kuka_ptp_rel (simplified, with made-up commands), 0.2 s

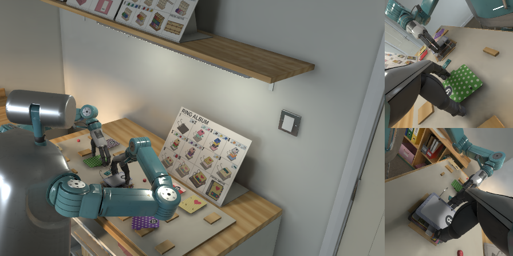R joints 90 31 -68 111 90 -71 -13, 455 -12 56, 0 1 -100, 0 100 1, 73, tips 15 4 124, 21 91 125, 4 92 125. L joints 71 53 -46 104 102 -84 -48, 492 209 27, 0 -1 -100, 4 100 -1, 88, tips 15 5 124, 21 -98 126, 4 -99 126. Torso joints 161. Base. Camera -363 -1175 1005, 65 62 -44, 71 -70 8

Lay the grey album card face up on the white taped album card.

R: PTP_REL {A1 -1.05, A2 0.12, A3 -0.57, A4 0.01, A5 -1.00, A6 0.74, A7 -0.45}
R: GRIP(58.0)
R: SET_thumb({thumb_x 0.9, thumb_y 0.0, thumb_z 0.8})
R: SET_index({index_x 0.1, index_y -1.0, index_z 0.6})
